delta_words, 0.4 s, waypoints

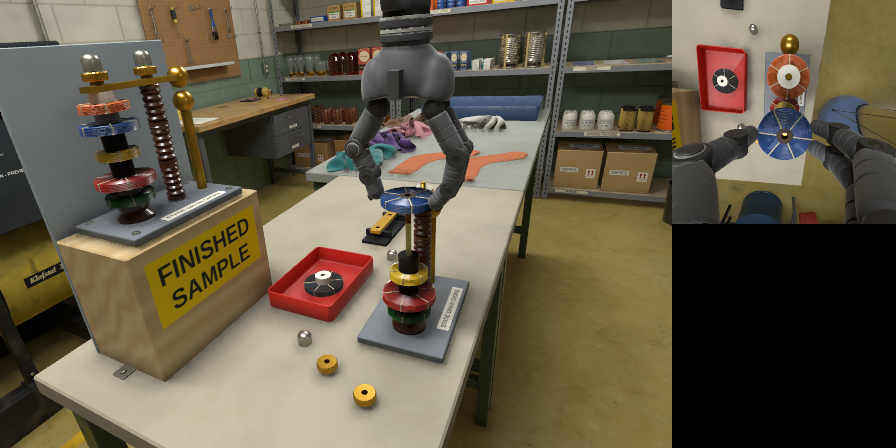R 80 188 519, 0 100 1, 90 0 -44, 65, tips 0 -45 176, 15 43 178, -15 43 178. Base. Camera 1306, -3 41 91, 100 8 0

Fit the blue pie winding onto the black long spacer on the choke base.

R down 29 close 15t500510498i500491499m500493499 B500500500
